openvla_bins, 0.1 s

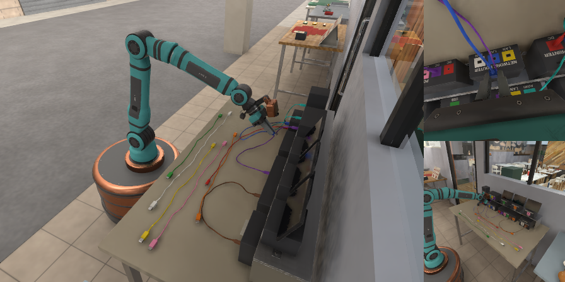R 281 -48 1196, 65 74 16, 43 -53 73, 15. Camera 783, 1 -80 -60

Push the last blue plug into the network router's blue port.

124 132 125 128 128 127 0
